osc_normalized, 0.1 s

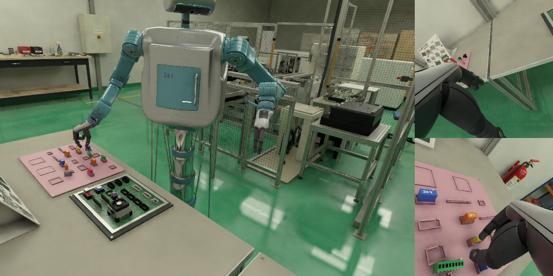R 158 -487 57, 1 -3 -100, 12 -99 3, 12, tips 15 28 124, 15 66 126, 7 43 74. L 256 376 229, 0 0 -100, -100 0 0, 96, tips 15 12 123, 21 -106 124, 4 -106 125. Base. Camera 1206 347 622, -91 -16 -38, -20 98 6

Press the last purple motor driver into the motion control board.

[-0.092, -0.103, -0.007, 0.009, -0.006, -0.070, 0.77, 0.000, 0.000, 0.000, 0.000, 0.000, 0.000, 0.000, 0.000, 0.000, 0.000, 0.000, 0.000, 0.000, 0.000, 0.000, -1.00, 0.000, 0.000, 0.000, 0.000, 0.000, 0.000, 0.000, 0.000, 0.000, 0.000, 0.000, 0.000]
